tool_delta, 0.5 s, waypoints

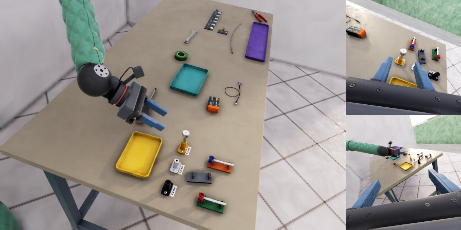R -370 374 37, 67 16 73, 71 13 -69, 110. L 15 498 482, 85 53 -8, -9 -1 -100, 50. Camera 622, 7 70 71, 100 -10 0

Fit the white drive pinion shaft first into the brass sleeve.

R500501501 L508501480500500500500
